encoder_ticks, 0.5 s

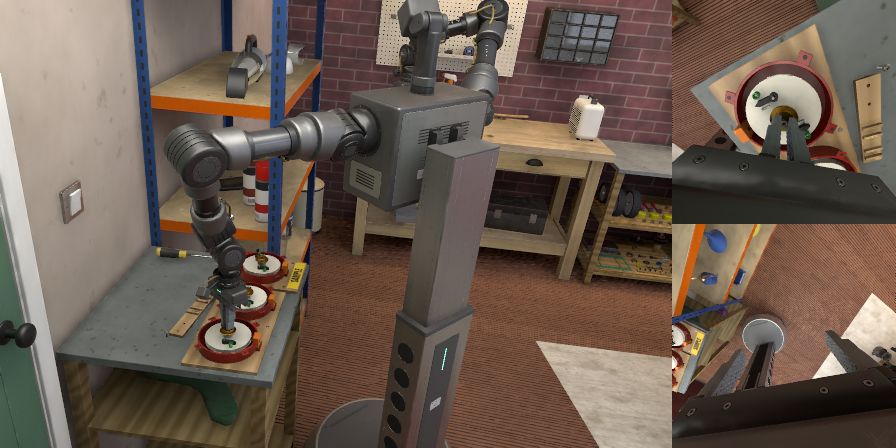R joints -29 137 39 127 -64 31 162, 411 -343 452, 0 0 -100, 0 -100 0, 110. L joints 26 97 -98 123 -20 -25 -168, 126 535 80, 0 1 -100, 100 8 0, 9. Torso joints 921. Base. Camera -910 1109 949, 67 -60 -44, -63 -77 7
1718,3608,2497,3489,1324,2402,3889,110,2344,3154,937,3446,1817,1764,141,9,921,0,0,2048

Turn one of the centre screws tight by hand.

1719,3608,2496,3489,1324,2402,3889,110,2343,3151,938,3444,1817,1764,250,24,921,0,0,2048
